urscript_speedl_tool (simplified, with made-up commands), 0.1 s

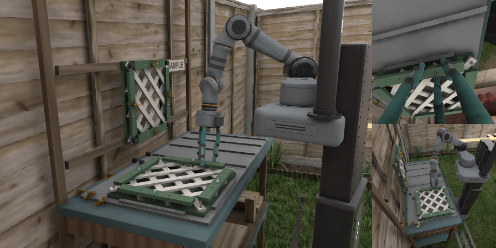R 71 420 1178, -9 98 -19, 99 11 9, 51. Base. Camera 476, 0 22 98, 100 1 0

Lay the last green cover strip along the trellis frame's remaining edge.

speedl(in_tool([0.002, -0.005, -0.007, -0.05, 0.00, 0.01]), a=5)
rq_move(132)
set_base([0.000, 0.000, 0.00])
